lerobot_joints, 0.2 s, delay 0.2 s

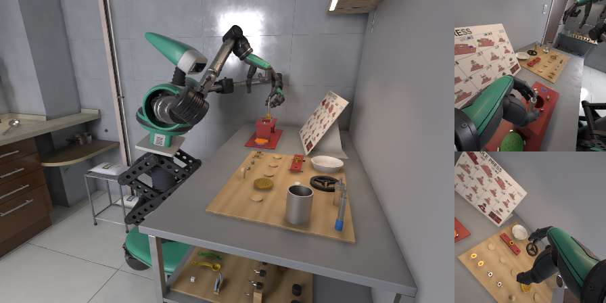R joints 117 61 -54 114 -97 105 -133, 471 -238 329, 5 0 -100, 100 0 5, 79, tips 15 0 124, 24 93 126, 7 94 125, -10 40 66, -21 39 60. L joints 110 46 -89 53 146 -96 -27, 561 235 189, -59 -40 -71, -56 83 0, 29, tips 16 -25 124, 24 -68 126, 6 -69 125, -10 -40 65, -21 -38 58. Torso joints 159. Base. Camera 387 -1265 447, -5 94 -35, 100 5 0
{"right_j1.pos": 117.0, "right_j2.pos": 61.5, "right_j3.pos": -54.4, "right_j4.pos": 113.6, "right_j5.pos": -96.9, "right_j6.pos": 105.5, "right_j7.pos": -132.9, "right_grip.pos": 82, "right_thumb_x.pos": 15.3, "right_thumb_y.pos": -0.3, "right_thumb_z.pos": 124.3, "right_index_x.pos": 23.9, "right_index_y.pos": 93.4, "right_index_z.pos": 125.5, "right_middle_x.pos": 6.6, "right_middle_y.pos": 93.8, "right_middle_z.pos": 125.2, "right_ring_x.pos": -9.8, "right_ring_y.pos": 40.4, "right_ring_z.pos": 65.9, "right_little_x.pos": -21.5, "right_little_y.pos": 38.8, "right_little_z.pos": 59.7, "left_j1.pos": 110.4, "left_j2.pos": 46.2, "left_j3.pos": -89.2, "left_j4.pos": 52.6, "left_j5.pos": 146.5, "left_j6.pos": -96.4, "left_j7.pos": -26.6, "left_grip.pos": 30, "left_thumb_x.pos": 15.5, "left_thumb_y.pos": -24.7, "left_thumb_z.pos": 124.2, "left_index_x.pos": 23.9, "left_index_y.pos": -67.7, "left_index_z.pos": 125.8, "left_middle_x.pos": 6.4, "left_middle_y.pos": -68.8, "left_middle_z.pos": 125.3, "left_ring_x.pos": -9.5, "left_ring_y.pos": -40.1, "left_ring_z.pos": 64.9, "left_little_x.pos": -21.3, "left_little_y.pos": -38.2, "left_little_z.pos": 58.3, "t1.pos": 159.2, "forward.pos": 0.0, "left.pos": 0.0, "turn_left.pos": 0.0}

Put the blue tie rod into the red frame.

{"right_j1.pos": 117.1, "right_j2.pos": 61.6, "right_j3.pos": -54.3, "right_j4.pos": 113.7, "right_j5.pos": -96.8, "right_j6.pos": 105.5, "right_j7.pos": -132.8, "right_grip.pos": 83, "right_thumb_x.pos": 15.3, "right_thumb_y.pos": -0.4, "right_thumb_z.pos": 124.3, "right_index_x.pos": 23.8, "right_index_y.pos": 94.1, "right_index_z.pos": 125.5, "right_middle_x.pos": 6.5, "right_middle_y.pos": 94.4, "right_middle_z.pos": 125.2, "right_ring_x.pos": -9.8, "right_ring_y.pos": 40.4, "right_ring_z.pos": 65.8, "right_little_x.pos": -21.3, "right_little_y.pos": 38.8, "right_little_z.pos": 59.7, "left_j1.pos": 115.4, "left_j2.pos": 50.8, "left_j3.pos": -88.9, "left_j4.pos": 63.2, "left_j5.pos": 138.8, "left_j6.pos": -90.3, "left_j7.pos": -26.7, "left_grip.pos": 29, "left_thumb_x.pos": 15.9, "left_thumb_y.pos": -24.7, "left_thumb_z.pos": 123.9, "left_index_x.pos": 23.9, "left_index_y.pos": -67.6, "left_index_z.pos": 125.9, "left_middle_x.pos": 6.5, "left_middle_y.pos": -69.0, "left_middle_z.pos": 124.7, "left_ring_x.pos": -9.5, "left_ring_y.pos": -40.1, "left_ring_z.pos": 65.8, "left_little_x.pos": -21.2, "left_little_y.pos": -39.1, "left_little_z.pos": 59.0, "t1.pos": 159.3, "forward.pos": -0.2, "left.pos": 0.0, "turn_left.pos": 0.0}
